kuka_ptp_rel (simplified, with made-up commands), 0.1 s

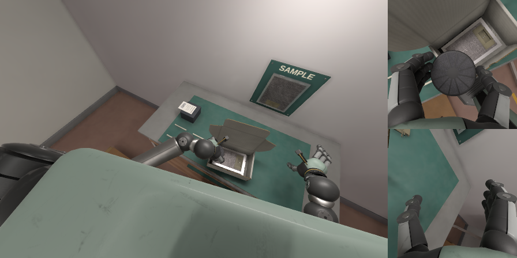R joints -31 8 21 132 -5 -52 44, 439 -432 234, 73 -31 -61, 38 -55 74, 126, tips 0 -73 145, 23 71 147, 0 71 147, -23 71 147. L joints 7 18 -45 119 -49 -78 144, 396 -31 163, 41 -27 -87, -70 -70 -12, 87, tips 0 58 144, 23 -44 146, 0 -47 146, -23 -52 146. Torso joints 916. Base. Head 16 60. Camera 116 18 826, 48 14 -86, 28 -96 0

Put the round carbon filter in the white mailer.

L: PTP_REL {A1 2.56, A2 -2.22, A3 -3.89, A4 -2.78, A5 3.07, A6 -0.83, A7 0.66}
L: GRIP(82.8)
